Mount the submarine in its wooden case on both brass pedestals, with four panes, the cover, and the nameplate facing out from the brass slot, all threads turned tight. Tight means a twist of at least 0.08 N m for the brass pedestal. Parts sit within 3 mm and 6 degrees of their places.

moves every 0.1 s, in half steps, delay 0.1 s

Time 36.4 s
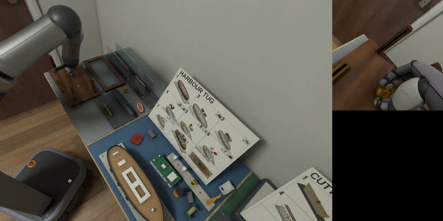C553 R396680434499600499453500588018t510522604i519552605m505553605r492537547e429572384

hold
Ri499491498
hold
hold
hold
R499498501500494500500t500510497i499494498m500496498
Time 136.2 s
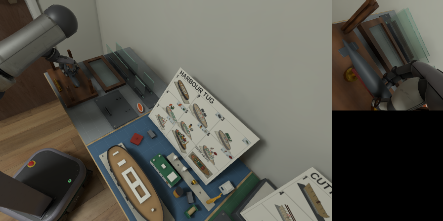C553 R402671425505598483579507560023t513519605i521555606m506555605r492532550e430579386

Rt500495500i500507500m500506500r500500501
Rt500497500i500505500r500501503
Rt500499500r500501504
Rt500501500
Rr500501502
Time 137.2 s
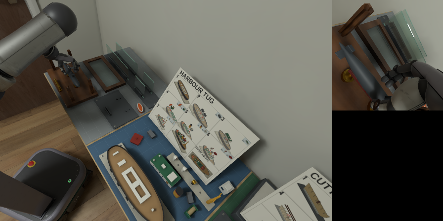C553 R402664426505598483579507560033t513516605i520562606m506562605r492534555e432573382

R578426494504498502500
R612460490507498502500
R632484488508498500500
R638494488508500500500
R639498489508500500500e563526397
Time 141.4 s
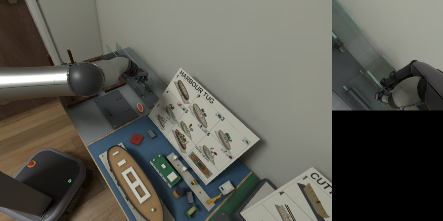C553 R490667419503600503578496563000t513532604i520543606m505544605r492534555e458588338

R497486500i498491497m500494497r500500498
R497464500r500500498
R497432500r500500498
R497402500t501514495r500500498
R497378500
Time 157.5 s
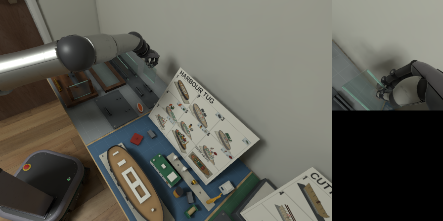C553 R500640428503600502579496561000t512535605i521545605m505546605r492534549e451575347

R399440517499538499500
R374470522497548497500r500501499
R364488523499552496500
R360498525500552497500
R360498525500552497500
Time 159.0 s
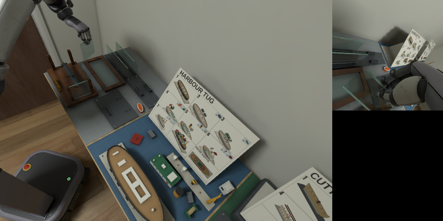C553 R417633444508600495590491457000t512535605i521545605m505546605r492536548e409559390

R359498523499552499500
R362500523499552499500
R362500523500552497500
R377508520501546499500
R409522513501534499500
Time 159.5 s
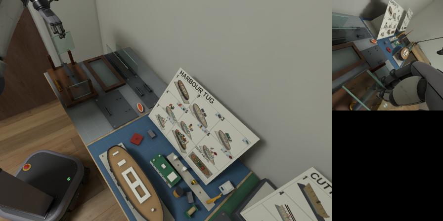C553 R388633449507599492567489427000t512535605i521545605m505546605r492536548e390572401

R446526506500520500500
R477520502
hold
hold
R499498499
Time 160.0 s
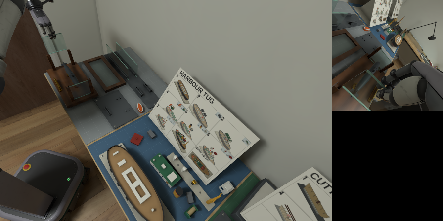C553 R382637450507599491561489421000t512535605i521545605m505546605r492536548e385579404

hold
Rt501515494r500499501
hold
Rr500499501
Rt502515494r500499501
Rr500498501
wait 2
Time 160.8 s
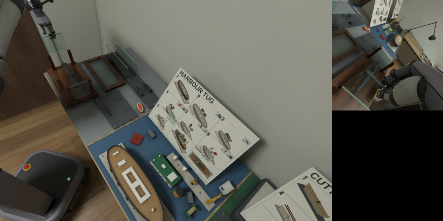C553 R382637450507599491561489421000t512535605i521545605m505546605r492533550e385579404

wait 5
R500500497
hold
hold
hold
R499498499500502500500
R500502497504506502500
R499506496507512502500
R499508496507512502500
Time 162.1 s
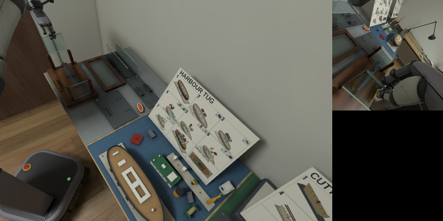C553 R382638450506600492559490420000t512535605i521545605m505546605r492533550e386578403

R499510496504508502500
R499510499
R499510499501502501500
R499510499
R499510499
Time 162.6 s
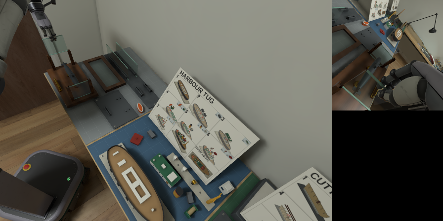C553 R382640450505600495555493417000t512535605i521545605m505546605r492533550e387579404

R499512499
R499512499
R499510499
R499510499
hold
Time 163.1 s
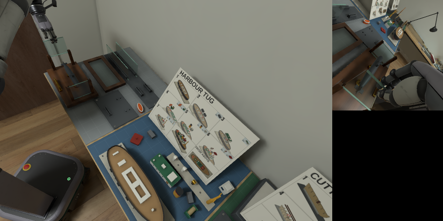C553 R382643450504600495555493417000t512535605i521545605m505546605r492533550e387580404

hold
hold
hold
R499514496
R499532496
R500556497499500499500e491530505
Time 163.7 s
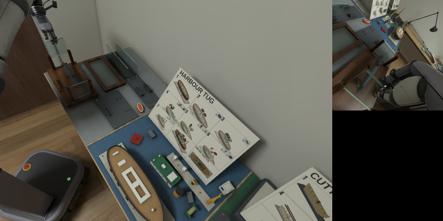C553 R382645450504600495555493417000t512535605i521545605m505546605r492533550e387581404

R499568499
R499574499
R499570499
R500556497
R500540497
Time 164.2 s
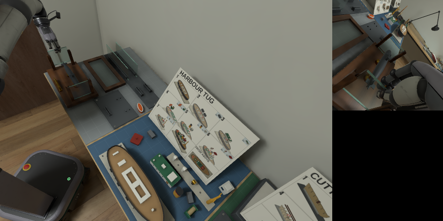C553 R382659450505600494555492417000t512535605i520545605m505546605r492533550e385591406

R500522497
hold
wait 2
Rt501508498i499496499m500497499
Rt500501500i500501500m500500501
Rt500499500i500502500m500502500
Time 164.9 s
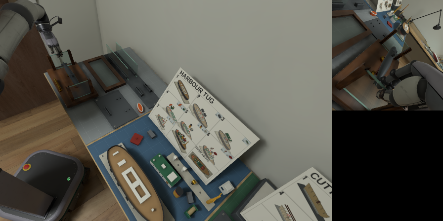C553 R382663450505600494555492417000t512533605i521545605m505546605r492533550e385593406

Rt500498500i500503500m500503500
Rt500497499i500504500m500504499
Rt501491499i500508500m500508500r500500502
Rm500505500r500501504
Rt501495500
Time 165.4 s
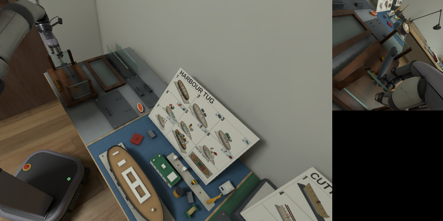C553 R382663450505600494555492417015t512526604i520553605m505554605r492533551e385593406

Rr500501503
Rr500500502
R499486499r500500502
R499464499
R515442502500488500500
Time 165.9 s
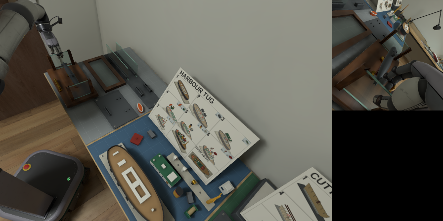C553 R382661450505600494555492417017t512524604i520555605m505554605r492533555e385591406

R546432506501468501500
R582442512501444501500
R611462518501426501500
R631482522499414501500e566432472
R638492523499408501500e572438467
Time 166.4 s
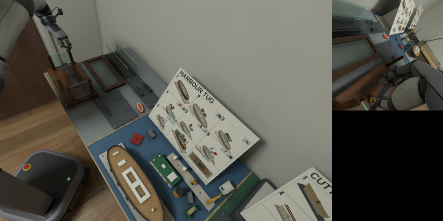C553 R399652453505600497583494445017t512524604i520555605m505554605r492533555e395577402

R640496524499406501500e578444461
R640496524501406501500
R640496524501406501500
R638496523500406503500
R638498523499406501500
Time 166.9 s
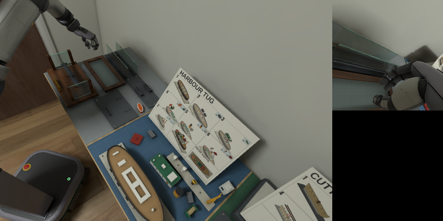C553 R429651459505600500599495510017t513524604i520555605m505554605r492533555e414567393

R638498523501406501500
R621506520501418501500
R591518514503440500500
R553524508501464499500
R525518504501482499500
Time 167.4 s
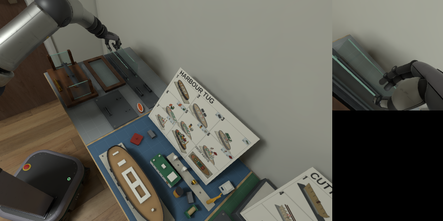C553 R452654462503600502580497560017t513524604i520555605m505554605r492534555e430570383

hold
hold
hold
hold
R497512503
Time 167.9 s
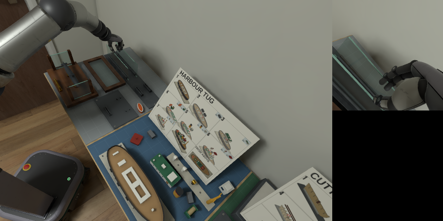C553 R454655463503600502578496562017t513524604i520555605m505554605r492534555e431571383

R497526506500502500500
R497542506
R498548504
R499548501
R497540500
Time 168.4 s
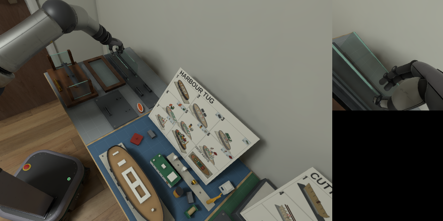C553 R454663464503600502579496562017t513524604i520555605m505554605r492534555e430576386

R497526500
hold
hold
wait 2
Rt500505500i499495500m500496500
hold
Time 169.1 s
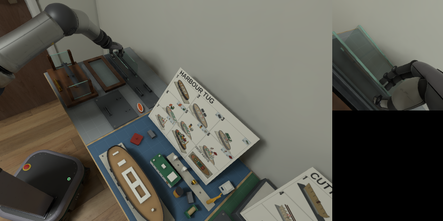C553 R454667464503600502579496562017t513524605i520554605m505554605r492533555e430578388

Rt500505500i500495500m500496500
Rt500505500i500495500m500496500
Rt500505500i500495500m500496500
Rt500505500i500494500m500496500
Rt500505500i500495500m500495500
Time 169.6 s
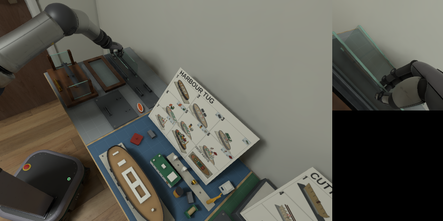C553 R454667464503600502579496562002t513532605i520546606m505547605r492534555e430578388

Rt500500499i500499499m500495500
Rt500505498i499496498m500499499
Rt501512496i498494498m500498498r500501498
Rt502518493i498494497m500497497r500500497
hold
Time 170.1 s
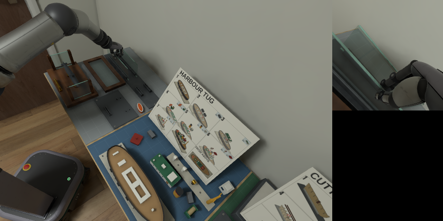C553 R454667464503600502579496561000t512532605i520543606m505544605r492534554e430578388

R497486497i499494497r500500498
R497466497t502515494m499496498r500500498
R499434499i499494497r500500498
R499402499
R497378500i498494497r500500498
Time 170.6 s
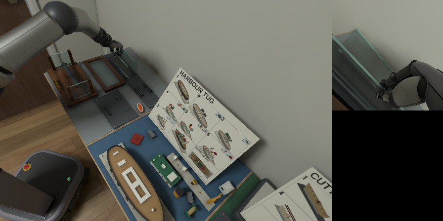C553 R454660464503600502579496561000t512533605i520543606m505544604r492534551e430573385

R496368498
R484376488
R460398471i499496498m500494497r500501498
R433428450e487432453
R410460434501500499500
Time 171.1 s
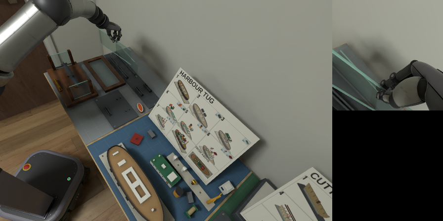C553 R450636461503600503579496562000t511533604i520542605m505545605r492534548e431560375

R399482425
R393494419502500496500t504516494r500501499
R393498419
R391500418502502496500
R391500418
